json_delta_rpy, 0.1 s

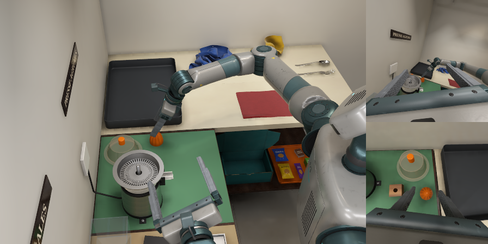R 632 -470 875, 42 0 -91, 0 -100 0, 78. L 475 26 1200, 36 -93 -7, -85 -36 39, 128. Camera 386 616 1948, 9 -72 -69, -99 -12 0

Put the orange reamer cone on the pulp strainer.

{"right": {"position": {"x": 0.3, "y": -0.6, "z": -1.7}}}
